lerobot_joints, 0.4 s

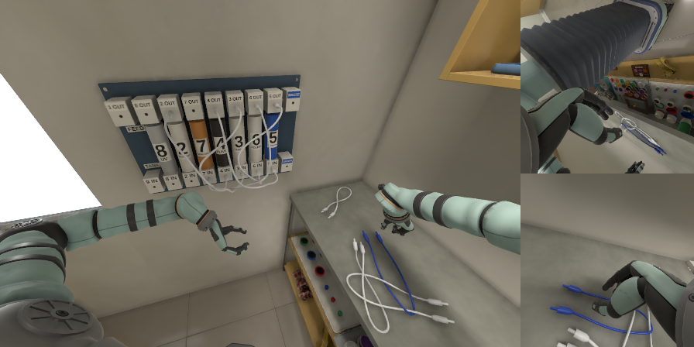R joints 89 37 -112 59 -119 80 -59, 615 -267 979, 25 17 -95, -2 -98 -18, 13, tips 13 21 104, 13 57 105, 5 36 62. L joints 24 74 -40 114 -73 60 -8, 379 197 1024, 59 -71 -39, 79 42 44, 25, tips 13 -20 105, 18 -58 105, 4 -59 105. Torso joints 364. Base. Head 20 34. Camera 91 31 1512, 76 28 -58, 34 -94 -1
{"right_j1.pos": 88.7, "right_j2.pos": 36.7, "right_j3.pos": -112.3, "right_j4.pos": 59.1, "right_j5.pos": -119.0, "right_j6.pos": 79.9, "right_j7.pos": -59.3, "right_grip.pos": 16, "right_thumb_x.pos": 13.0, "right_thumb_y.pos": 21.1, "right_thumb_z.pos": 104.4, "right_index_x.pos": 13.1, "right_index_y.pos": 57.1, "right_index_z.pos": 105.3, "right_middle_x.pos": 5.4, "right_middle_y.pos": 36.4, "right_middle_z.pos": 62.2, "left_j1.pos": 24.5, "left_j2.pos": 74.1, "left_j3.pos": -40.3, "left_j4.pos": 114.0, "left_j5.pos": -73.3, "left_j6.pos": 59.9, "left_j7.pos": -8.0, "left_grip.pos": 31, "left_thumb_x.pos": 12.6, "left_thumb_y.pos": -20.5, "left_thumb_z.pos": 104.6, "left_index_x.pos": 17.7, "left_index_y.pos": -58.1, "left_index_z.pos": 104.8, "left_middle_x.pos": 3.6, "left_middle_y.pos": -58.6, "left_middle_z.pos": 105.1, "t1.pos": 364.1, "forward.pos": 0.0, "left.pos": 0.0, "turn_left.pos": 0.0, "pan.pos": 20.0, "tilt.pos": 34.1}

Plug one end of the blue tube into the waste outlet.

{"right_j1.pos": 84.7, "right_j2.pos": 35.7, "right_j3.pos": -116.6, "right_j4.pos": 57.6, "right_j5.pos": -130.1, "right_j6.pos": 67.2, "right_j7.pos": -57.2, "right_grip.pos": 17, "right_thumb_x.pos": 13.0, "right_thumb_y.pos": 20.7, "right_thumb_z.pos": 104.5, "right_index_x.pos": 13.0, "right_index_y.pos": 57.3, "right_index_z.pos": 105.4, "right_middle_x.pos": 5.4, "right_middle_y.pos": 36.4, "right_middle_z.pos": 62.3, "left_j1.pos": 24.5, "left_j2.pos": 74.1, "left_j3.pos": -40.3, "left_j4.pos": 114.0, "left_j5.pos": -73.3, "left_j6.pos": 59.9, "left_j7.pos": -8.0, "left_grip.pos": 31, "left_thumb_x.pos": 12.4, "left_thumb_y.pos": -20.0, "left_thumb_z.pos": 103.9, "left_index_x.pos": 17.8, "left_index_y.pos": -58.4, "left_index_z.pos": 104.4, "left_middle_x.pos": 3.7, "left_middle_y.pos": -58.5, "left_middle_z.pos": 105.1, "t1.pos": 364.1, "forward.pos": 0.1, "left.pos": 0.1, "turn_left.pos": 0.0, "pan.pos": 20.0, "tilt.pos": 34.1}
